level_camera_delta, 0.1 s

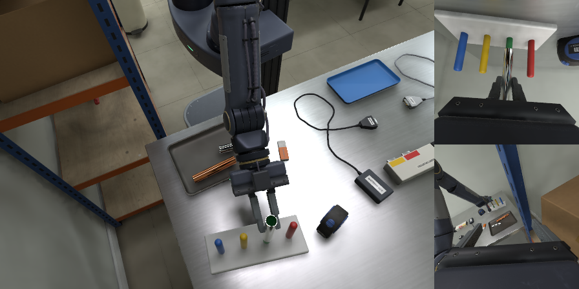R -259 369 704, 21 40 -89, -95 29 -9, 110. L 51 594 169, 18 51 -84, 98 0 21, 21. Camera 716, -8 85 52, 100 9 0

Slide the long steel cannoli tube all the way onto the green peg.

R500500500500500500500 L499520500500500500479
